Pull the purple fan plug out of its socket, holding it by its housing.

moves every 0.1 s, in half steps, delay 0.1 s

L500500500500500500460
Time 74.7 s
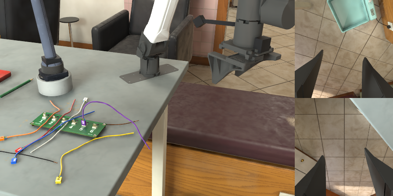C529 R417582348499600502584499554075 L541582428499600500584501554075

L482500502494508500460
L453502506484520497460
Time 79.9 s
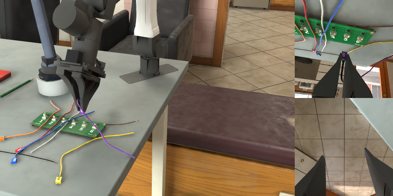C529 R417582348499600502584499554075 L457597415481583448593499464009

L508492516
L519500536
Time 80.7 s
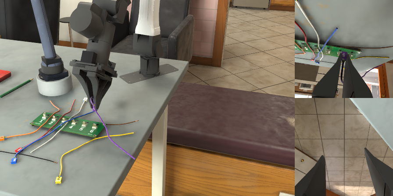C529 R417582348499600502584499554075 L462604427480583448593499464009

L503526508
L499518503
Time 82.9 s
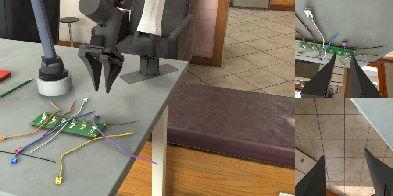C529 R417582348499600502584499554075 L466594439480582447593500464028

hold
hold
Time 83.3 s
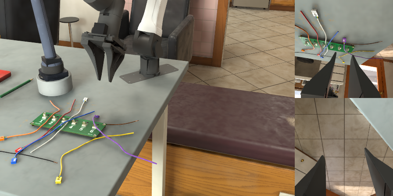C529 R417582348499600502584499554075 L468591442480583447593499464028

hold
hold
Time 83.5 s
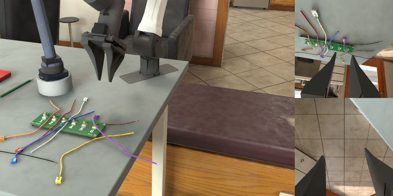C529 R417582348499600502584499554075 L468591442480583447593499464028

hold
hold
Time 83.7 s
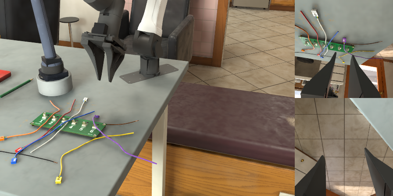C529 R417582348499600502584499554075 L468591442480583447593499464028

hold
hold
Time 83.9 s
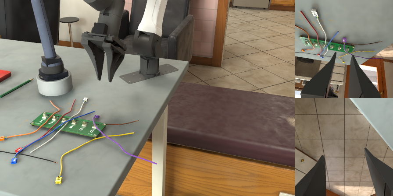C529 R417582348499600502584499554075 L468591442480583447593499464028

hold
hold
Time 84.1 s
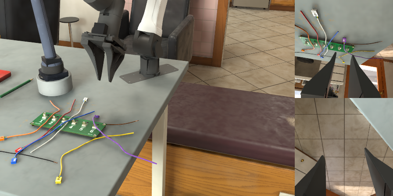C529 R417582348499600502584499554075 L468591442480583447593499464028

done
